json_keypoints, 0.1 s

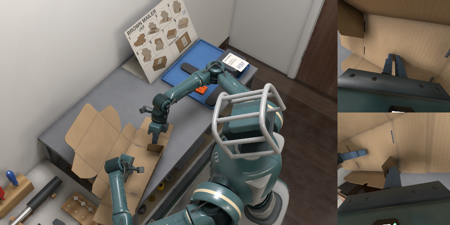R 429 -29 62, -4 39 -92, 12 -91 -39, 0. L 467 115 18, -1 -48 -87, -9 87 -48, 9. Base. Camera -81 859 1666, 27 -53 -80, -88 -47 2
{"right": {"points": [434.1, -75.1, 172.3, 427.9, -19.4, 65.7, 430.3, -37.7, 57.9]}, "left": {"points": [468.3, 173.1, 123.1, 465.6, 127.6, 11.2, 468.2, 102.3, 25.2]}, "base": [0.0, 0.0, 0.000]}

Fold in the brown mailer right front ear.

{"right": {"points": [429.3, -47.0, 163.3, 423.2, 6.5, 55.6, 425.6, -11.9, 48.2]}, "left": {"points": [466.8, 171.6, 110.5, 461.6, 127.4, -2.1, 464.5, 100.4, 12.7]}, "base": [-0.1, -0.1, 0.000]}
